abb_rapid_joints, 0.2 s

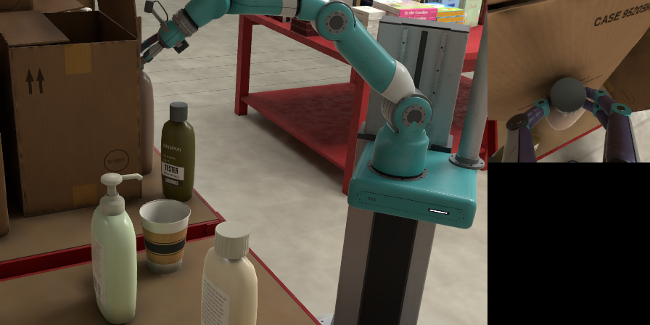R joints 65 38 52 -14 47 80, 322 -583 264, 30 -70 -64, -92 -40 1, 36, tips 0 -26 122, 10 25 122, -10 23 121. Torso joints 564. Camera 1626 76 674, -87 -27 -41, -31 95 5
MoveAbsJ [65.3,38.0,51.8,-14.3,47.3,79.8], vmax, fine, tool0;
g_MoveTo 35.6;
Set_thumb [0.0,-25.9,122.2];
Set_index [9.7,24.8,121.9];
Set_middle [-9.7,23.5,121.1];
Set_torso [563.5];

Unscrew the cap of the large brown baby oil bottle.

MoveAbsJ [67.5,40.2,49.7,-4.7,48.7,67.0], vmax, fine, tool0;
g_MoveTo 20.8;
Set_thumb [0.0,-0.3,112.8];
Set_index [9.7,5.2,117.0];
Set_middle [-9.7,6.1,117.2];
